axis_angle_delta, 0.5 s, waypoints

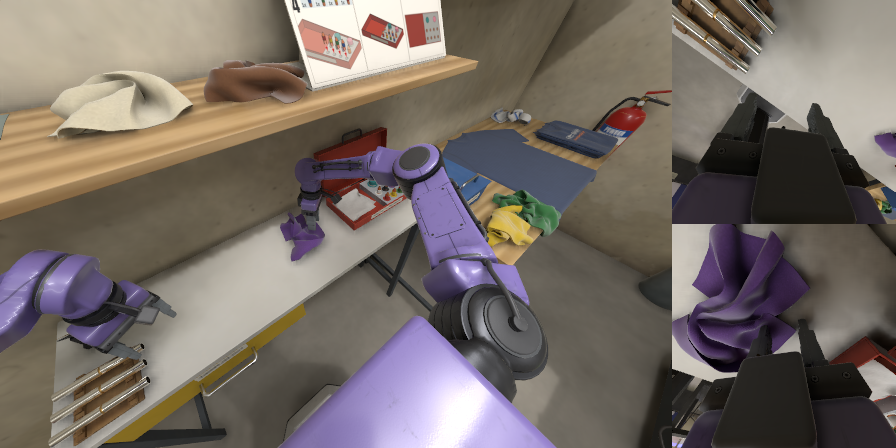R 596 -324 14, -4 6 -100, 67 -74 -7, 40. L 457 160 131, 0 0 -100, 51 -86 0, 74. Base. Head -38 48. Camera 111 -48 616, 53 -41 -74, -62 -79 0

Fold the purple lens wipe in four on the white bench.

right position: 0.0 0.0 -0.3; rotation: 0.62 0.77 0.17 0.2; gripper: 0.0
left position: 0.0 0.0 0.0
base: 0.0 0.0 0.0
